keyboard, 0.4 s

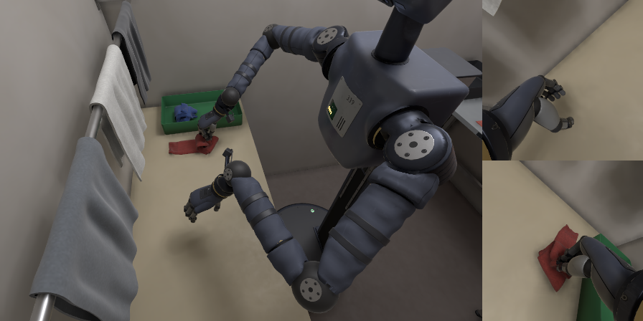R -140 788 797, 0 100 -1, -98 0 -20, 0, tips 14 44 125, 22 52 126, 2 50 126, -13 47 122, -28 49 109. L -114 722 405, 0 100 0, 99 0 11, 52, tips 15 -13 124, 21 -80 125, 4 -80 125, -13 -81 122, -27 -83 109. Base. Camera 1636, 0 76 65, 100 0 0

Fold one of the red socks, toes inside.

R> d3 f6
